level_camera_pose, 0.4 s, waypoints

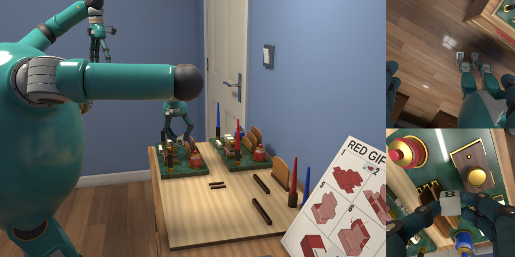R -59 387 1104, 12 99 9, -97 10 21, 21, tips 0 -20 145, 12 19 146, -12 19 146. L -392 124 1353, 0 100 -1, 62 -1 -78, 126, tips 0 75 145, 12 -74 147, -12 -74 147. Base. Camera 507, -1 31 95, 100 3 0
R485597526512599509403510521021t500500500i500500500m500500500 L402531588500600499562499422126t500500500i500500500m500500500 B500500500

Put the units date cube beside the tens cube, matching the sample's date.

R476605541509598516402512485007t500510497i500492498m500492498
